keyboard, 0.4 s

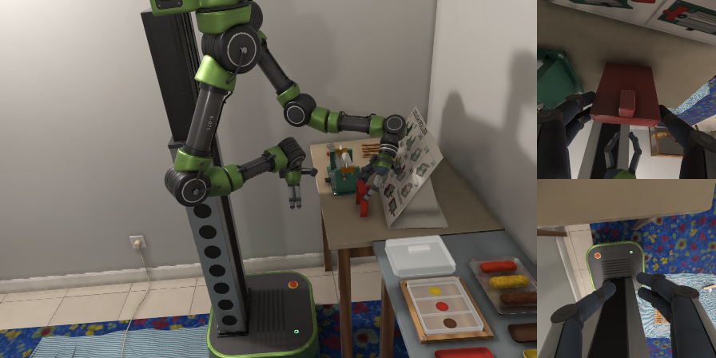R 1 785 1181, -1 100 -3, -1 -3 -100, 28, tips 0 -24 146, 12 22 147, -12 22 147. L 243 769 1191, -54 84 0, 0 0 -100, 78, tips 0 47 145, 12 -48 147, -12 -48 146. Base. Camera 1659, -6 50 86, 99 12 0

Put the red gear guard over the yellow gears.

L> d8 r30 w11 k1 q1 l1 x15
